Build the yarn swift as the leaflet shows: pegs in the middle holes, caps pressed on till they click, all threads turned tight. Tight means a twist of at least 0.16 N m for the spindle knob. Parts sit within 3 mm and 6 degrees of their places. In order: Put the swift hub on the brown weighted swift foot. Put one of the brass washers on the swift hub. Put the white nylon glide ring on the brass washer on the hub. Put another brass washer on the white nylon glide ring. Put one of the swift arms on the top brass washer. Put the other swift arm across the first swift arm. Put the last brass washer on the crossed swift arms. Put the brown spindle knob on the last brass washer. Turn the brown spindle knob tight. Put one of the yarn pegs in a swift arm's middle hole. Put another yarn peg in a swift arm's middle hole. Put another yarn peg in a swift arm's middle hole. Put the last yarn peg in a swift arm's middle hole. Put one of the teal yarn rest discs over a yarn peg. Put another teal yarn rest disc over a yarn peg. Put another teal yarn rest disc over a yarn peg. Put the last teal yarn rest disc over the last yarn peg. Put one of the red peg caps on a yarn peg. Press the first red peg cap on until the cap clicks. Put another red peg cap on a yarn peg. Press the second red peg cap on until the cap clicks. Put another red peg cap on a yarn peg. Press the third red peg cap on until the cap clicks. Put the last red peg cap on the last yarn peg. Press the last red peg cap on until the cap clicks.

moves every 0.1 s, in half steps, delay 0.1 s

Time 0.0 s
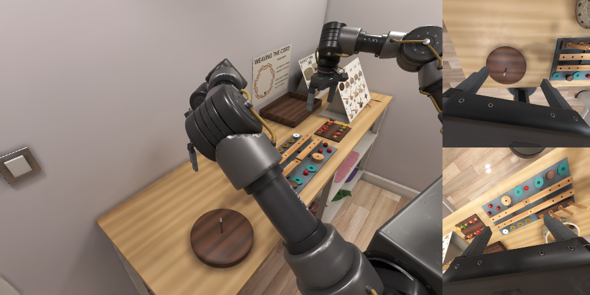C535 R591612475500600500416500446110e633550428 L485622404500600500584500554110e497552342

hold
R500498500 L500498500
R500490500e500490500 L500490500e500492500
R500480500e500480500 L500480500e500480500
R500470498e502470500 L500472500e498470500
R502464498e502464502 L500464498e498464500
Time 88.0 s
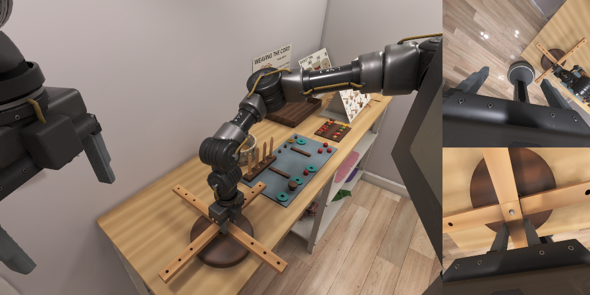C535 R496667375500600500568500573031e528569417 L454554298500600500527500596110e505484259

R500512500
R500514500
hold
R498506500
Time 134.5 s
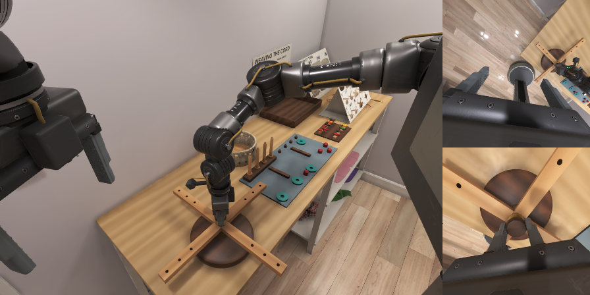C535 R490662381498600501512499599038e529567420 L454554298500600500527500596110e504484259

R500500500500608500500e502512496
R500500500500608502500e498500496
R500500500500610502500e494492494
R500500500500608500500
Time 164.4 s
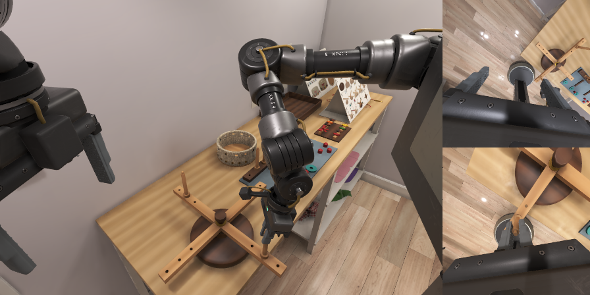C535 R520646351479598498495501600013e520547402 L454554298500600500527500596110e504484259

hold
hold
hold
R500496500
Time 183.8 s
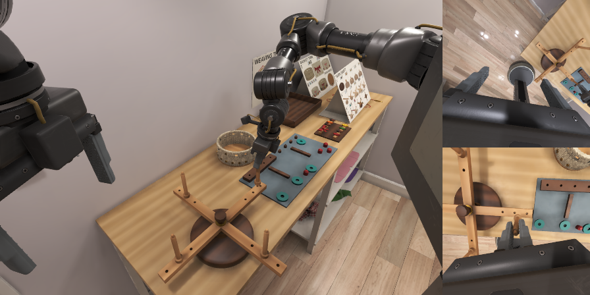C535 R523635414482598509546500589013e556542458 L454554298500600500527500596110e505484259

hold
R492508497
R484518497
R480522499
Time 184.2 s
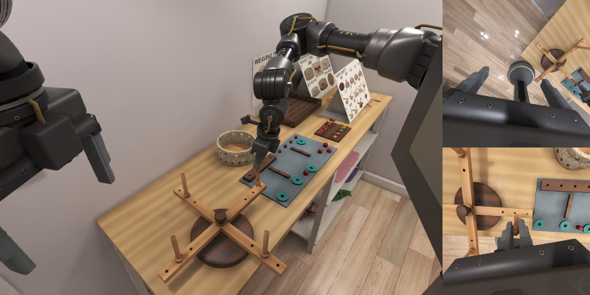C535 R522636414482598509546500589013e555543457 L454554298500600500527500596110e505484259

R482518499
R490516497
R496512498
R502512500
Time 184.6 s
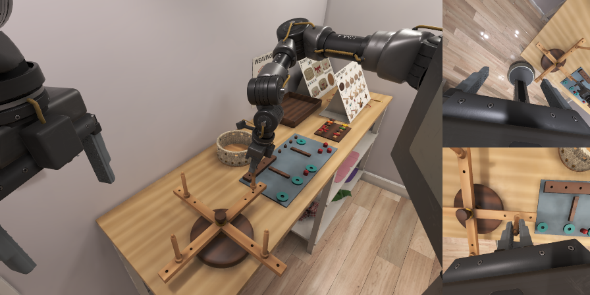C535 R518640413482598509546500589013e554546456 L454554298500600500527500596110e505484259

R502510500
R502510500
R500510500
R500512500
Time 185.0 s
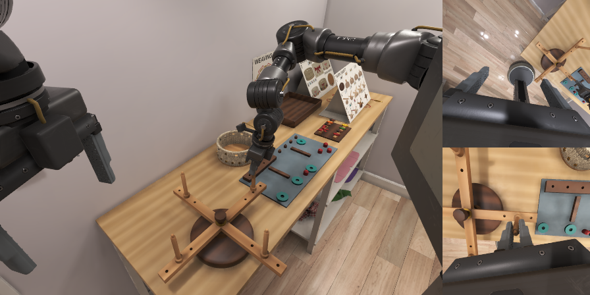C535 R519642413482598509546500589013e554547456 L454554298500600500527500596110e505484259

R500514500
R500516500
R500516500
R500510500
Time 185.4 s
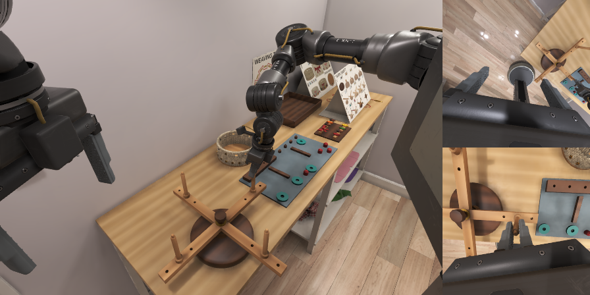C535 R519645413482598509546500589013e554550456 L454554298500600500527500596110e505484259

hold
hold
R500500500500500500540
R500500500500500500540
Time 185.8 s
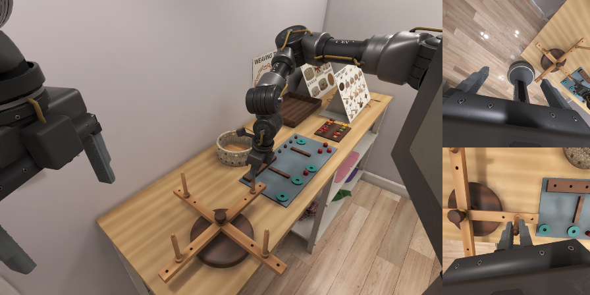C535 R519646413482598509546500589013e554550456 L454554298500600500527500596110e505484259

R500500500500500500540
R500500500500500500534
hold
hold
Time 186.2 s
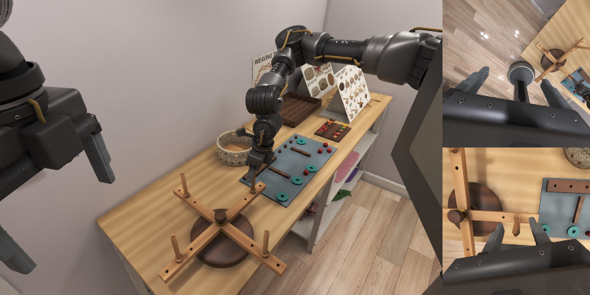C535 R519646413482598509546500589060e554550456 L454554298500600500527500596110e505484259

R502496498
R502480498
R500456498
R506430498e502442502
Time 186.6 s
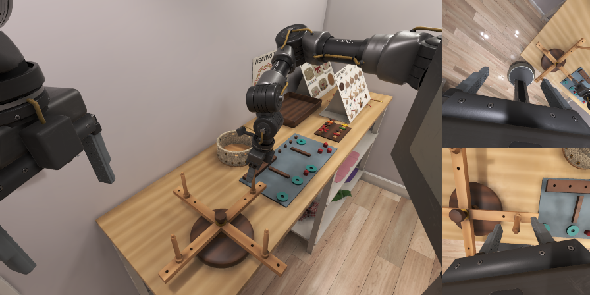C535 R519642413482598509545500589060e554547456 L454554298500600500527500596110e505484259

R516420495e506432502
R549446491502500502500e506438500
R577490492504500506500e506480502
R580538504507500511500e508524507
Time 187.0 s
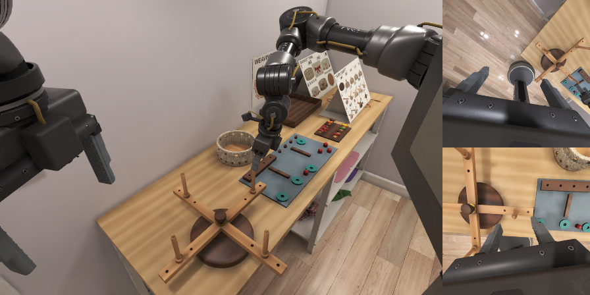C535 R527632412479597511545500589060e555537457 L454554298500600500527500596110e505484259

R563572519507500513500e513568515
R548588528507500515500e529592520
R542592529509500517500e548608528
R542594529509500517500e572610533
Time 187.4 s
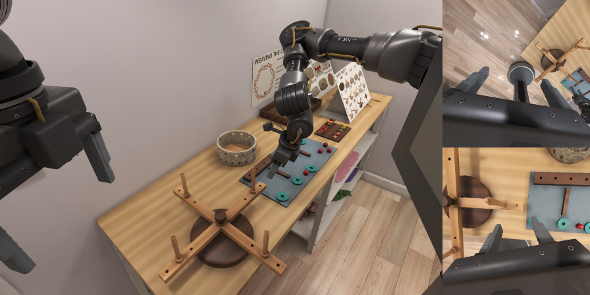C535 R538648416470594516545500589060e561554460 L454555298500600500527500596110e504484259

R540586527509500517500e600600537
R536572525507500515500e614578538
R529554520505500512500e620558531
R521546516503500510500e624550527
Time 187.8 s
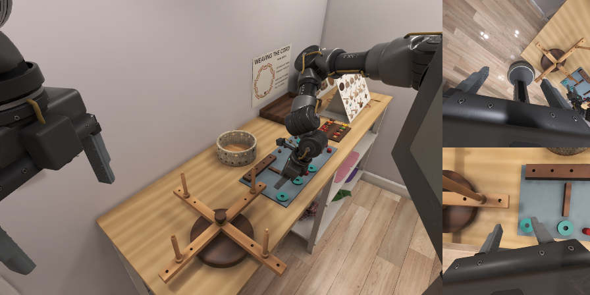C535 R546664421461590520546500589060e581571467 L454554298500600500527500596110e504484259

R517542513503500508500e625550517
R515536515503500508500e608544508
R511526515503498508500
R503512510
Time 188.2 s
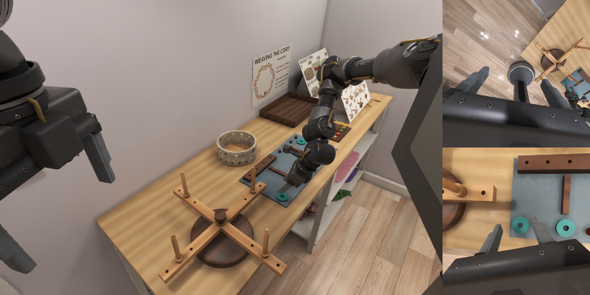C535 R550672424457587523546499589060e601579469 L454554298500600500527500596110e504484259

hold
R492498499500500502500
hold
hold
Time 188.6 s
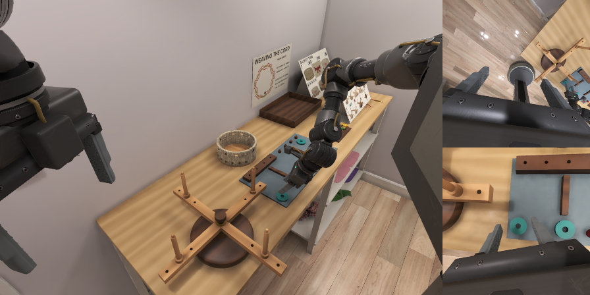C535 R550672425456587523546500589060e602580469 L454554298500600500527500596110e504484259

hold
R500520500
R498542500500502502500
R498556500
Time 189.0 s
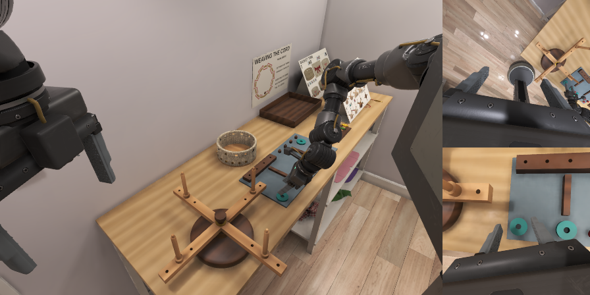C535 R549676425456587523546500589060e602583468 L455554298500600500527500596110e504484259

R498556500
R500544498
R502528498
R500512500
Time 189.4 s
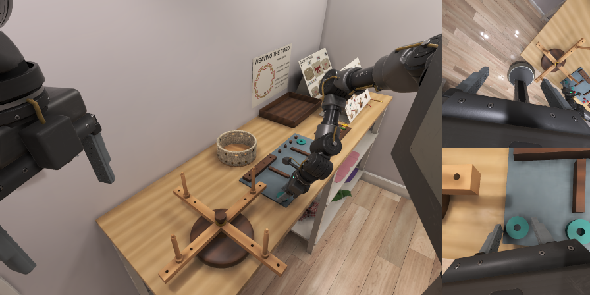C535 R549685424455586523547500588060e600588465 L454554298500600500527500596110e504484259

hold
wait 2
R500500500500500500460
R500500500500500500460
R500500500500500500460
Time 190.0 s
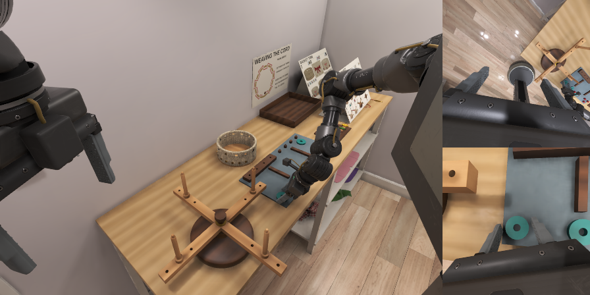C535 R549686425455586523547500588054e600589465 L454554298500600500527500596110e504484259

R500500500500500500460
R500500500500500500490
R500500500500500500490
R500500500500500500490
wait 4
R500478500
R500454500
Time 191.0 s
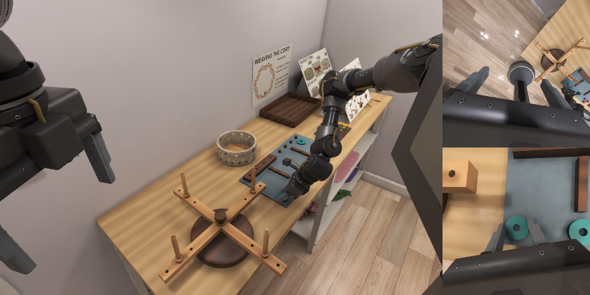C535 R549686425455586523547500588045e600588465 L454554298500600500527500596110e504484259

R496426502
R488410501e496440526
R480408503e462428521
R473416506500500498500e425426513
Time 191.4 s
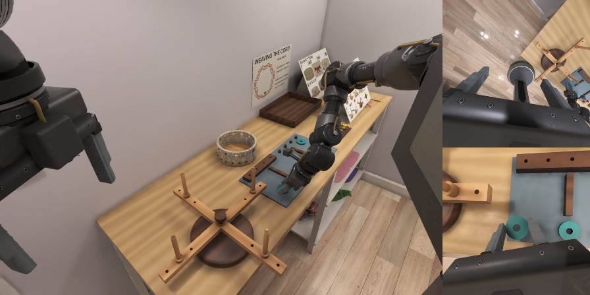C535 R548670425455586523546501589045e599577470 L455554298500600500527500596110e504484259

R461422511e400430501
R444424522e394430494
R426432531e409430489
R411448534e433442489
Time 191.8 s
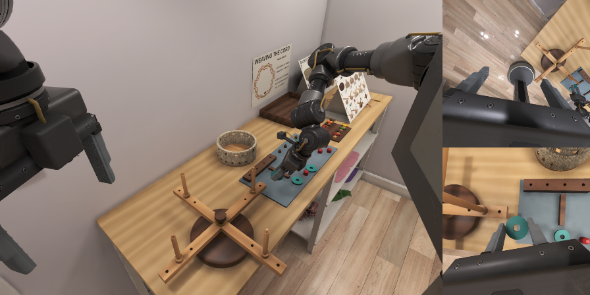C535 R538653427455586522546501589045e582562470 L454555298500600500527500596110e504484259

R400464531e449460488
R392478528e455474487
R388484518
R389482506
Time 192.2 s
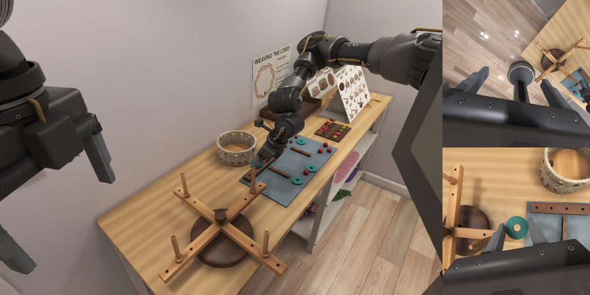C535 R518647433456587523547500588045e572556467 L455554298500600500527500596110e504484259

R390476494
R393474480
R396470466
R403468455e420482444
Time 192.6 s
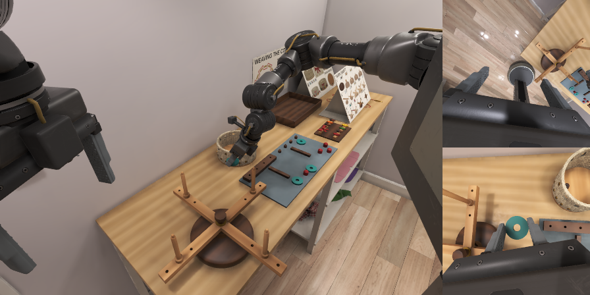C535 R495642431456587523546500589045e557554458 L454554298500600500527500596110e504484259

R410464443e416468436
R416464436502498502500e421466430
R421462430
R429462429
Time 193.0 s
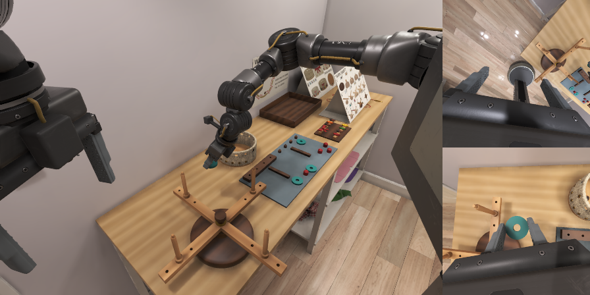C535 R477635419455586523546500589045e541548444 L454554298500600500527500596110e504484259

R441464434
R458474447
R474484466
R487492485
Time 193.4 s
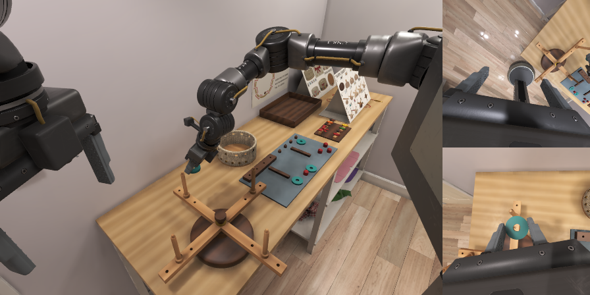C535 R466629406455586523546500589045e533546433 L454554298500600500527500596110e505484259

hold
hold
hold
hold
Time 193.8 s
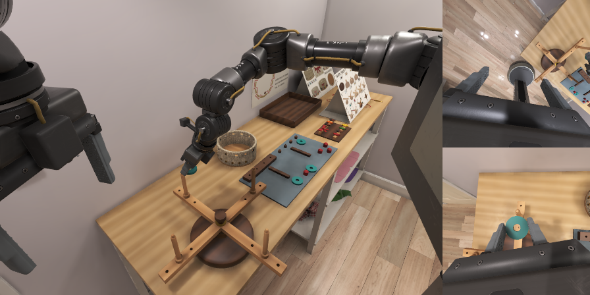C535 R465628406455586523546500589045e533546432 L454554298500600500527500596110e504484259

hold
R487508509
R474514520
R464520527
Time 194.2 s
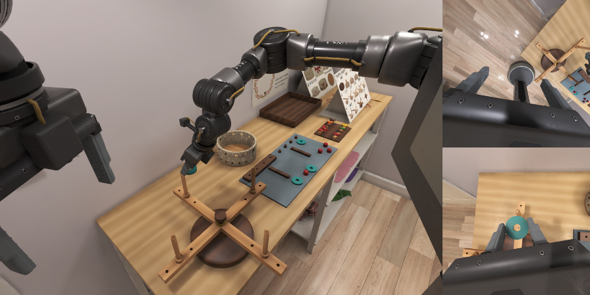C535 R463629407455586523546500589045e532547432 L454554298500600500527500596110e504484259

R462522527
R473526518
R485526509
R496524502
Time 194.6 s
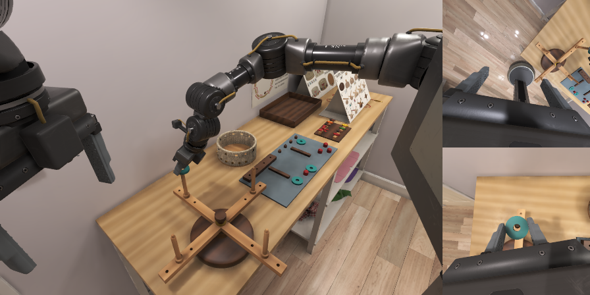C535 R457634411455587523546500589045e532551430 L454554298500600500527500596110e504484259

R500518500
R502516498
R502516500
R500518500
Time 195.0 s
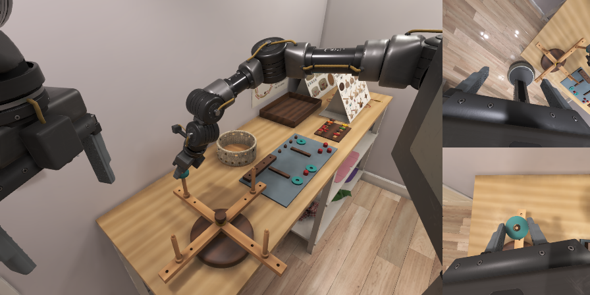C535 R456638411455586523546500589045e531553430 L454554298500600500527500596110e504484259

R500518500
hold
hold
hold
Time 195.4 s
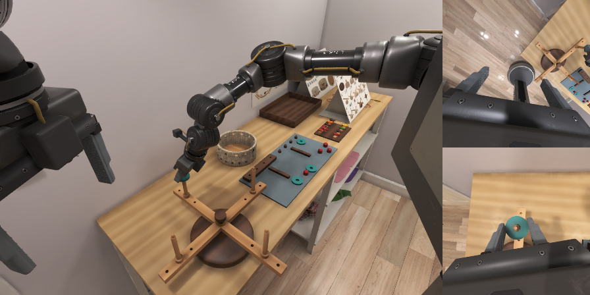C535 R456641411455586523546500589045e531555430 L454554298500600500527500596110e504484259

hold
R500522500
R500546500
R500564500
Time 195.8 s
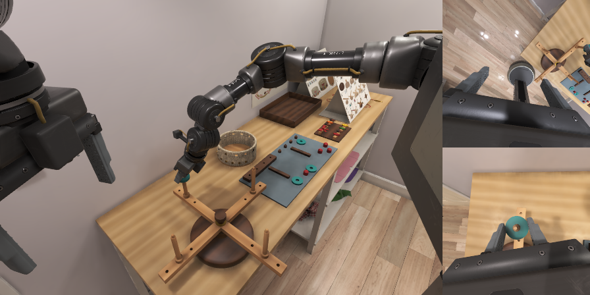C535 R456646411455586523546500589045e531558429 L454554298500600500527500596110e504484259

R500564500
R502566500
R502560500e499532484
R500542500e499522486
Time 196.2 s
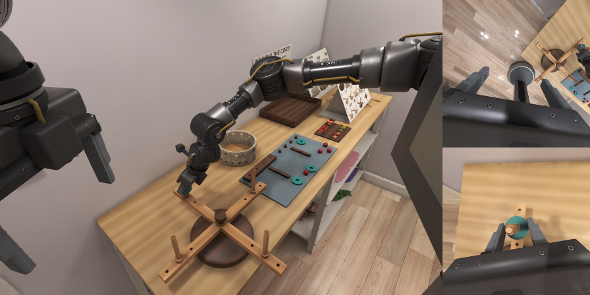C535 R456659412455586523546500589045e531566426 L454554298500600500527500596110e504484259

R500524498
R500510498
hold
hold
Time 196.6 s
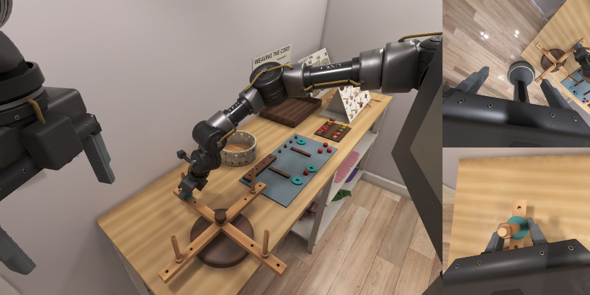C535 R456662411455586523546500589045e531568424 L454554298500600500527500596110e504484259

hold
R500500500
R500500500500500500516
hold
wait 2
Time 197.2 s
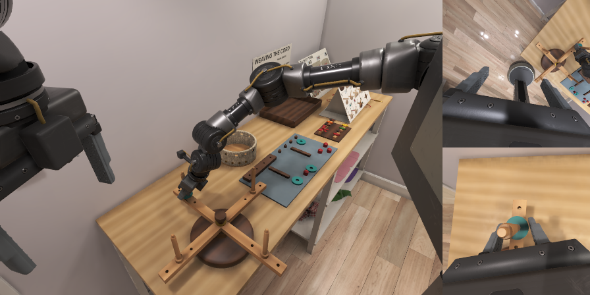C535 R456662411455586523546500589061e531568424 L454554298500600500527500596110e504484259

hold
hold
R500488500
R500466500
R500436500
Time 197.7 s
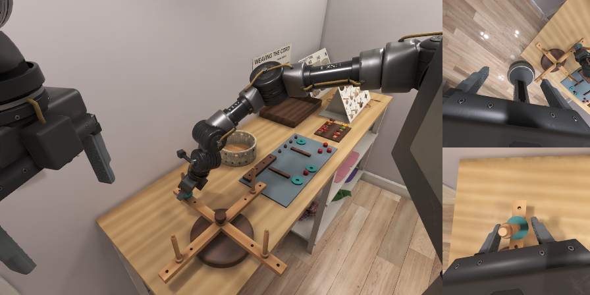C535 R456659412455586523546500589061e531566425 L454554298500600500527500596110e504484259

R500408498
R500392500
R500386500
R520400497
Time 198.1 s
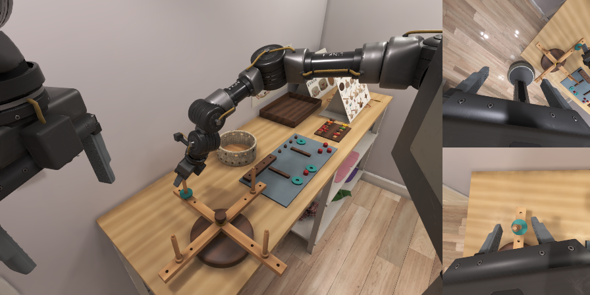C535 R456639411455586523546500589061e532553430 L454554298500600500527500596110e504484259

R556422496e521442538
R586460504
R601494523500496498500
R603522540
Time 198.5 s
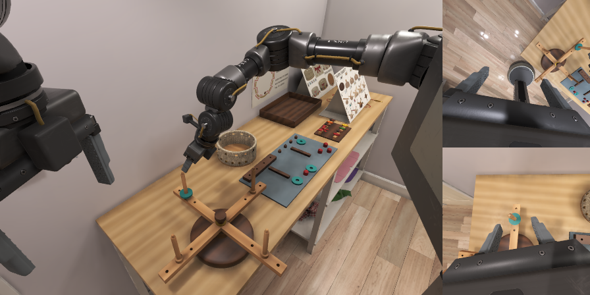C535 R471629412454586523545500589061e538546441 L454554298500600500527500596110e504484259

R601536549498494498500
R599544549498494500500
R599544549500494500500
R601542545e580520564
